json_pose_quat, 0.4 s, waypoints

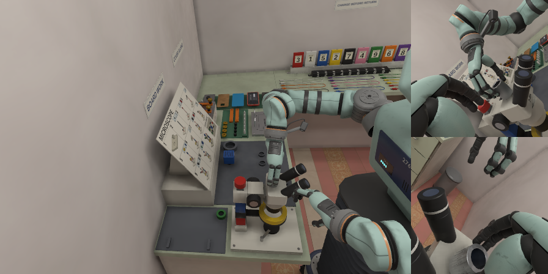R 459 -17 1092, 3 -1 -100, 36 93 0, 40, tips 12 13 104, 18 65 105, 3 66 106. L 420 134 1124, 20 -43 -88, -36 81 -47, 54, tips 12 -6 105, 17 -73 105, 3 -73 105. Base. Camera 623 505 1681, 3 -79 -62, -99 5 -12
{"right": {"position": [0.459, -0.017, 1.092], "rotation": [0.018, 0.183, 0.983, -0.004], "gripper": 0.040, "thumb": [0.012, 0.013, 0.104], "index": [0.018, 0.065, 0.105], "middle": [0.003, 0.066, 0.106]}, "left": {"position": [0.420, 0.134, 1.124], "rotation": [0.053, -0.202, 0.949, -0.236], "gripper": 0.054, "thumb": [0.012, -0.006, 0.105], "index": [0.017, -0.073, 0.105], "middle": [0.003, -0.073, 0.105]}, "base": [0.000, 0.000, 0.000]}

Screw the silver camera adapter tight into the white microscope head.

{"right": {"position": [0.459, -0.018, 1.091], "rotation": [0.017, -0.238, 0.971, -0.014], "thumb": [0.012, 0.014, 0.104], "middle": [0.003, 0.067, 0.106]}, "left": {"thumb": [0.013, -0.006, 0.105], "middle": [0.003, -0.072, 0.105]}}
